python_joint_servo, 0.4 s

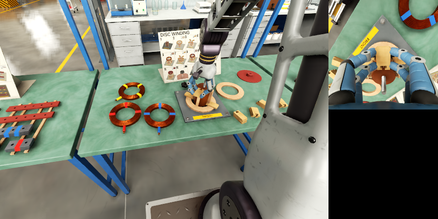R joints 8 19 115 1 46 -54, 753 -67 981, 0 1 -100, 71 71 0, 26, tips 19 -21 146, 18 21 146, -18 21 146, -18 -21 146. Torso joints 402. Base. Camera 294 176 1374, 68 -12 -72, -17 -99 0
arm.servo_j([0.146, 0.338, 2.012, 0.009, 0.796, -0.940])
arm.gripper.move(0.026)
arm.move_thumb(0.019, -0.021, 0.146)
arm.move_index(0.018, 0.021, 0.146)
arm.move_middle(-0.018, 0.021, 0.146)
arm.move_ring(-0.018, -0.021, 0.146)
torso.move(0.402)
base.move(0.000, 0.000, 0.000)

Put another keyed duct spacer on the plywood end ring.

arm.servo_j([0.146, 0.372, 2.030, 0.009, 0.743, -0.941])
arm.gripper.move(0.011)
arm.move_thumb(0.019, -0.005, 0.139)
arm.move_index(0.018, -0.003, 0.136)
arm.move_middle(-0.018, -0.004, 0.136)
arm.move_ring(-0.018, 0.004, 0.135)
